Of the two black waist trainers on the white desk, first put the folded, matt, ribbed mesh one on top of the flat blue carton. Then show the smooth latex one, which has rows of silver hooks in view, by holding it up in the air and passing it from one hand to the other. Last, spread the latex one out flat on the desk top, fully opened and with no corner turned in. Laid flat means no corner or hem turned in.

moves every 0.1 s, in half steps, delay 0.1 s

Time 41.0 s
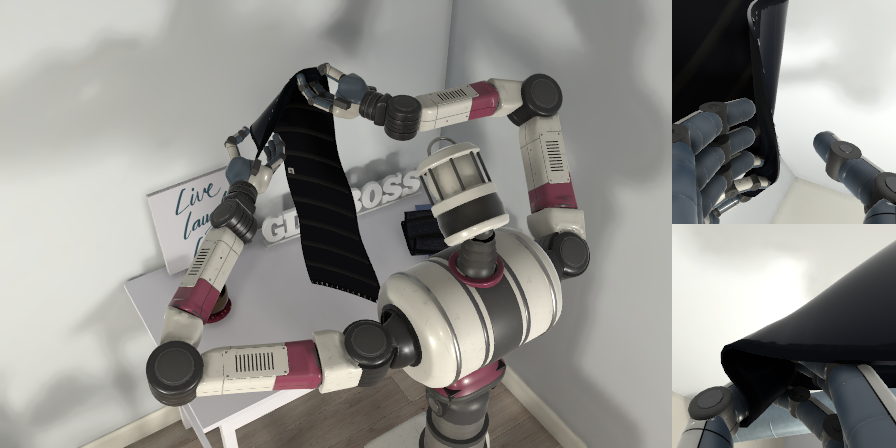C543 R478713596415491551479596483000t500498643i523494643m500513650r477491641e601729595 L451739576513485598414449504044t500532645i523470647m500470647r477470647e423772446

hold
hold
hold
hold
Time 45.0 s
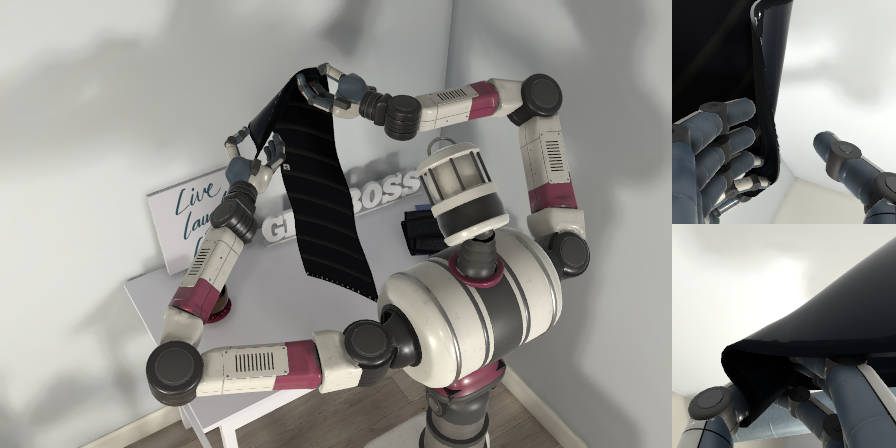C543 R478713596415491551479596483000t500498643i523494643m500513650r477491641e601729595 L451739576513485598414449504044t500532645i523470647m500470647r477470647e423772446

hold
hold
hold
hold
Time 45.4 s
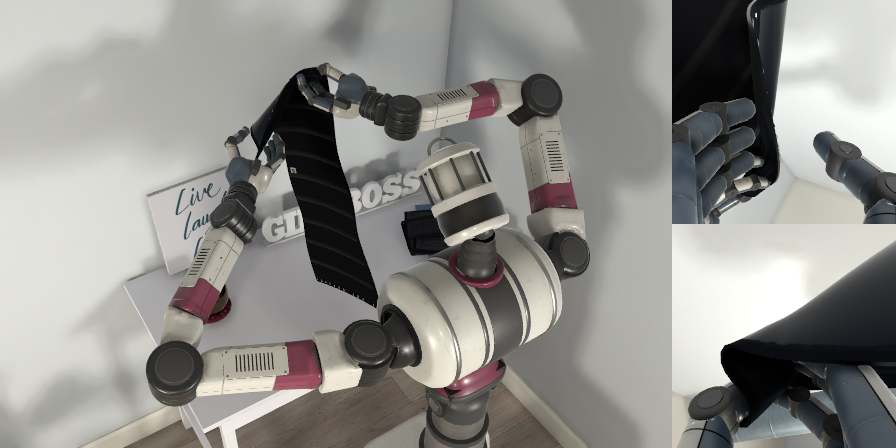C543 R478713596415491551479596483000t500498643i523494643m500513650r477491641e601729595 L451739576513485598414449504044t500532645i523470647m500470647r477470647e423772446

hold
hold
hold
hold
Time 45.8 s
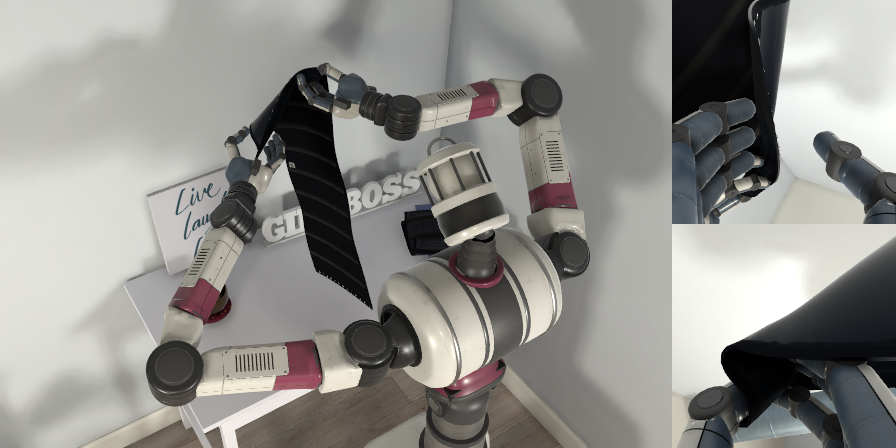C543 R478713596415491551479596483000t500498643i523494643m500513650r477491641e601729595 L451739576513485598414449504044t500532645i523470647m500470647r477470647e423772446

hold
hold
hold
hold
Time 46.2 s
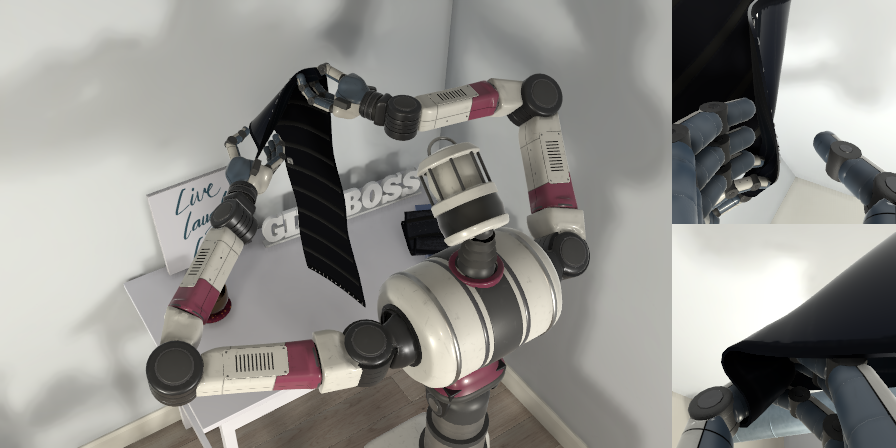C543 R478713596415491551479596483000t500498643i523494643m500513650r477491641e601729595 L451739576513485598414449504044t500532645i523470647m500470647r477470647e423772446

hold
hold
L503492503489506498500
L506484506478510497500
